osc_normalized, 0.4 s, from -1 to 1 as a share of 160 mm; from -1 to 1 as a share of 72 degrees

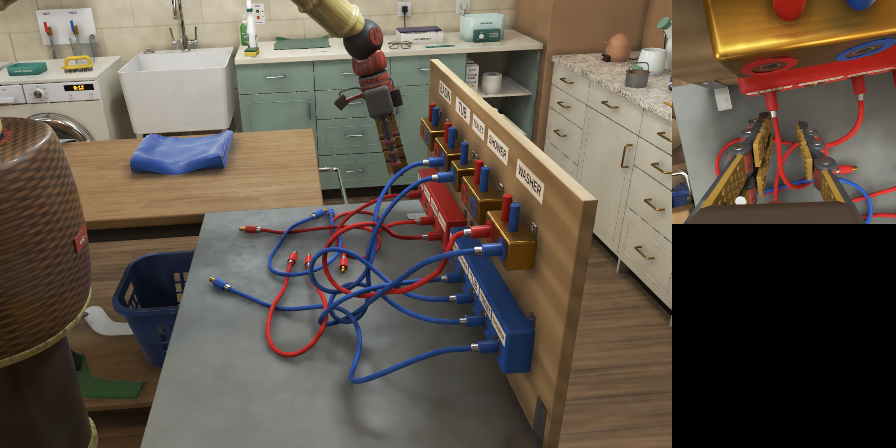R 809 276 180, 24 -12 -96, -15 -99 8, 28. Base. Camera 593 -995 664, 5 90 -44, 100 -8 -4

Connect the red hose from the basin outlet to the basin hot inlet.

[-0.290, -0.223, 0.125, 0.025, -0.008, -0.450, 0.57, 0.000, 0.000, 0.000]
